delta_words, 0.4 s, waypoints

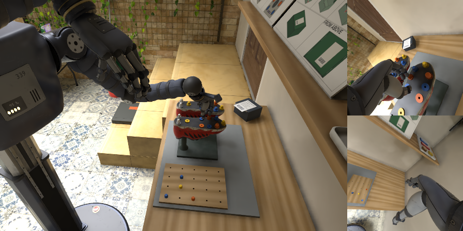R -108 230 413, 0 100 0, 89 0 -45, 96, tips 15 -12 123, 21 106 124, 4 106 125, -13 107 122, -28 104 102. L 148 613 799, 1 100 1, -60 2 -80, 24, tips 15 -27 125, 24 -67 126, 7 -66 125, -10 -40 66, -21 -39 60. Base. Camera 843, 0 61 79, 100 0 0

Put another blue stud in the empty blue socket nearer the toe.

R right 2 away 1 tipaway 0 L left 20 up 18 near 36 tipnear 1 tipleft 1 open 1t500500500i501500500m500500500r500500499l500500500 B500500500
